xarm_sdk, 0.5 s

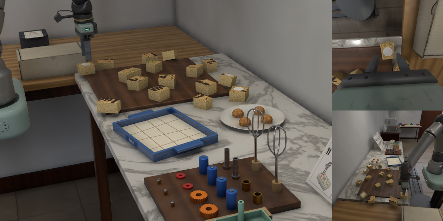R 381 328 882, -1 0 -100, -4 100 0, 50. Base. Camera 112 -1575 1441, 26 89 -38, 95 -30 -5
arm.set_servo_cartesian([380.6, 328.2, 882.2, -179.8, -0.4, -177.8])
arm.set_gripper_position(389)
base.move(0.0, 0.0, 0.0)

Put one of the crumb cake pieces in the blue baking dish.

arm.set_servo_cartesian([380.0, 331.6, 879.9, -180.0, -0.3, -177.8])
base.move(0.0, -0.1, 0.0)
